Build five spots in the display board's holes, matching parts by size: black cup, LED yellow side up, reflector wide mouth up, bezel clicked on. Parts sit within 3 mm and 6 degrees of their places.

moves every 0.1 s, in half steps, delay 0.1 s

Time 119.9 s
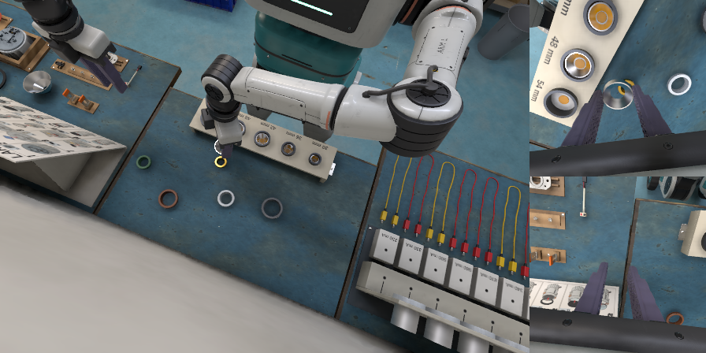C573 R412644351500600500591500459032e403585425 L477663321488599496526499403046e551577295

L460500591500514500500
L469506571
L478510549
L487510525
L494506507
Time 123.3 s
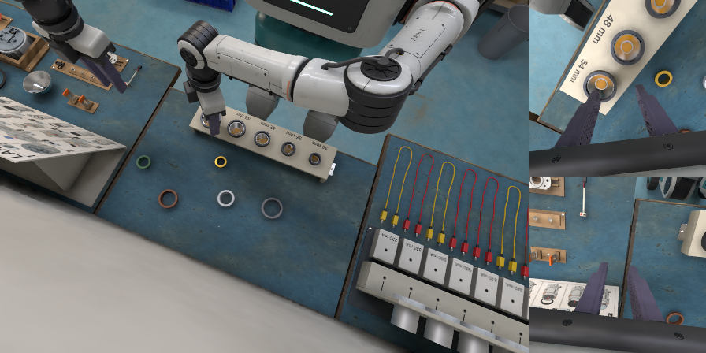C573 R412643351500600500591500459032e403585425 L469662335491600497540501408056e540578303

L509506463503466497500
L509508463503466497497
L509510463503466497500
L509510463503466497500
L508512465503468497500e506500495
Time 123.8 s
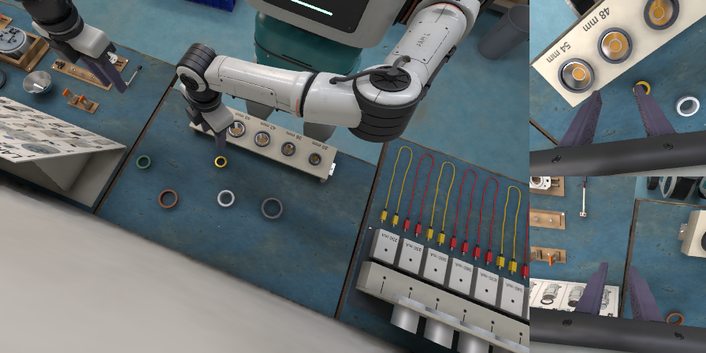C573 R412643351500600500591500459032e403585425 L472664325495600498567502426052e543579300

L508516465501468497500
L507520468501466497500
L506524471503466497500
L505528478503474497500
L504528485501482497500
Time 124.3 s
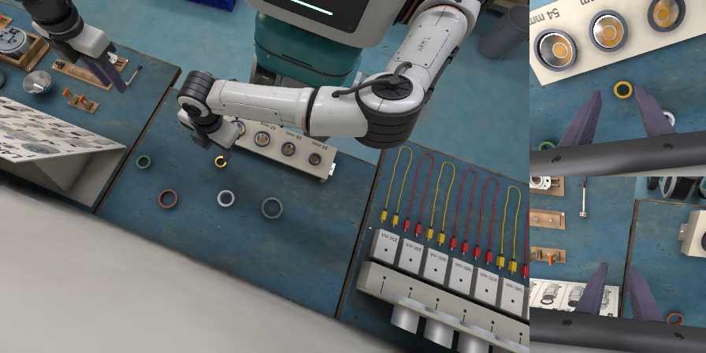C573 R412643351500600500591500459032e403585425 L474669316499600500587501451052e545581298

L503518492
L501508497500498500500
hold
hold
L498516501
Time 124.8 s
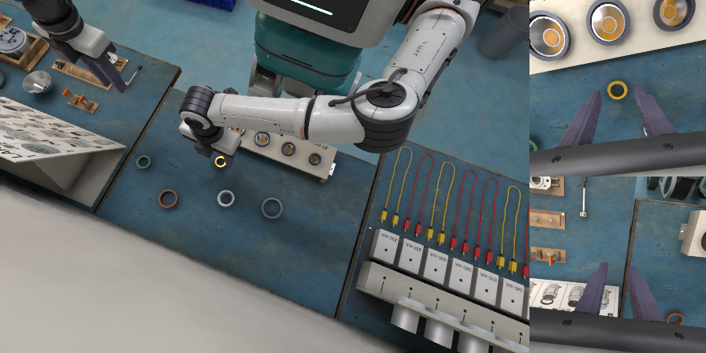C573 R412643351500600500591500459032e403585425 L474673313500600500591500459052e544584298

L498530501
L500530500
L502518499
L500508500
hold
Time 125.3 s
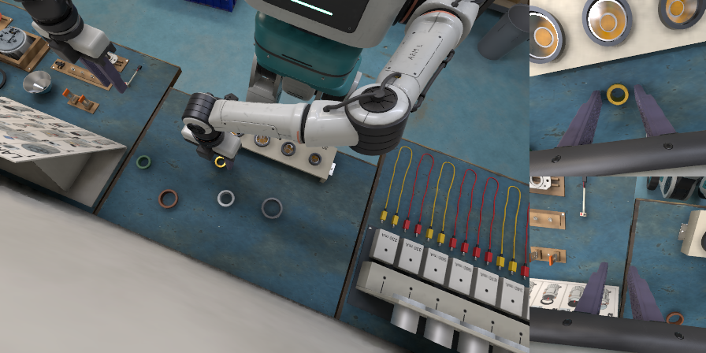C573 R412643351500600500591500459032e403585425 L474678313500600500591500458052e544587298

hold
L500500500500500500460
L500500500500500500460
L500500500500500500460
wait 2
L500500500500500500465
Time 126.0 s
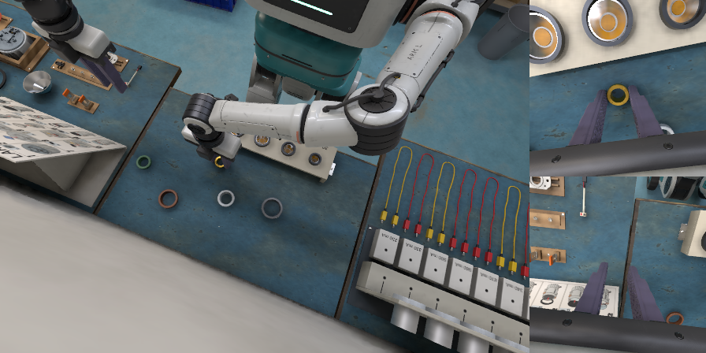C573 R412643351500600500591500459032e403585425 L474679313500600500591500458033e544587298

hold
hold
L504478498
L511456500
L533448500
L559452500
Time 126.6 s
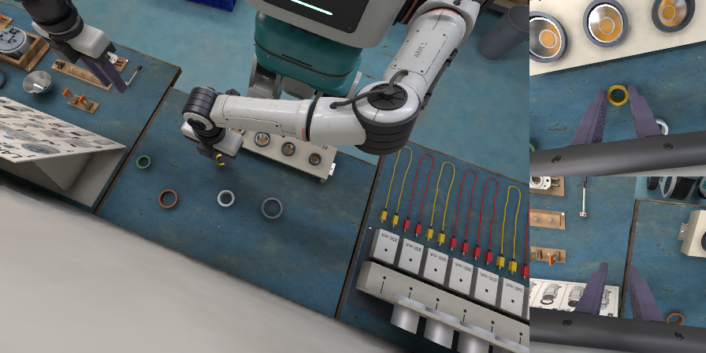C573 R412643351500600500591500459032e403585425 L476673314500600500591500458033e545584297

L581460499
L592470500
L597478500e582466474
L600484498
L600490498
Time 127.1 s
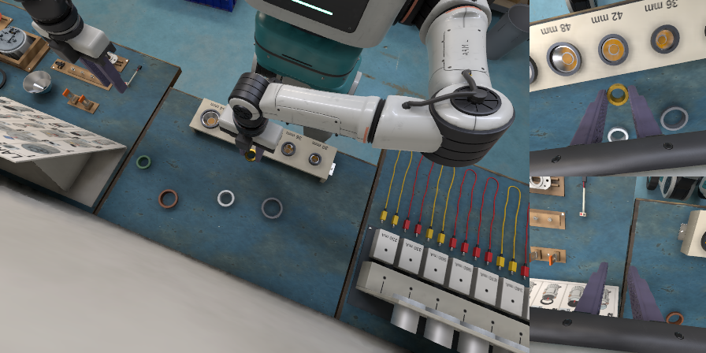C573 R412643351500600500591500459032e403584425 L499664313499600500591501458033e565574289

L600492498
L600494498
L600498498e596488498
L598502499
L592504500
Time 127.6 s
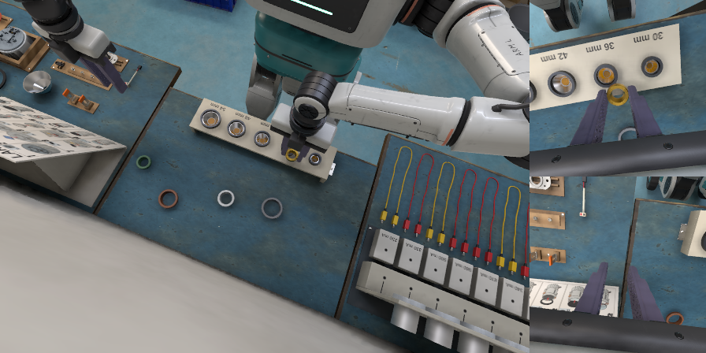C573 R412644351500600500591500459032e403585425 L526662313499600500591501458033e590570287

L573508497
L552512498
L526510499
L509506500
hold
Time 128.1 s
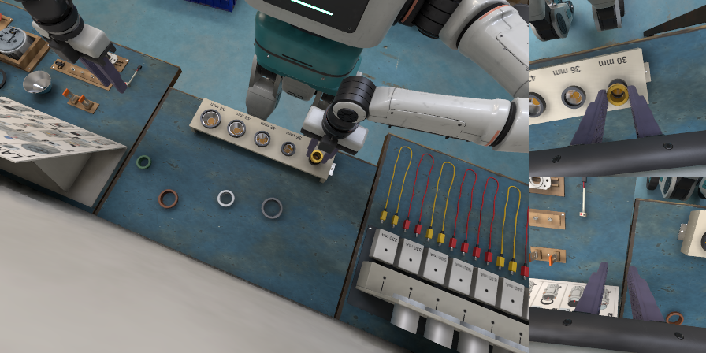C573 R412643351500600500591500459032e403585425 L541664313500600500591500458033e608572288

L500502500
hold
hold
L498504501
L501510502
L501514502
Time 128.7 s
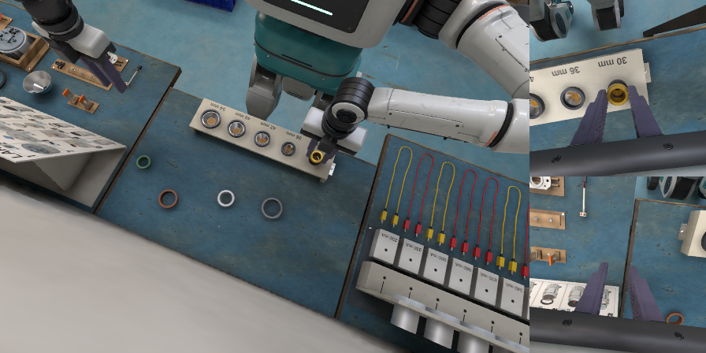C573 R412643351500600500591500459032e403585425 L541665313500600500591500458033e607572288

L500514500
hold
L500502500
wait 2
L500506500
L500512500
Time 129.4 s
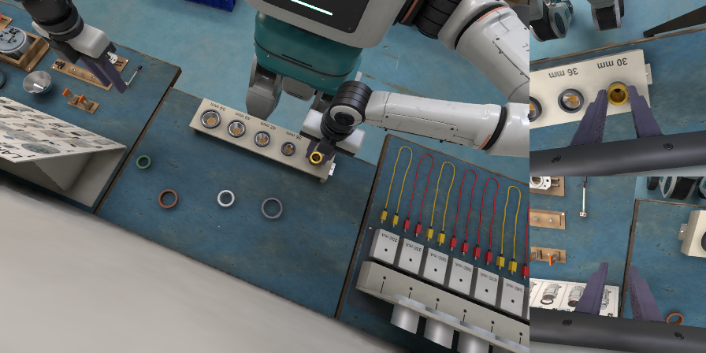C573 R412643351500600500591500459032e403585425 L541667313500600500591500458033e607574288

L500514500
L500516500
L500518500
L500518500
hold
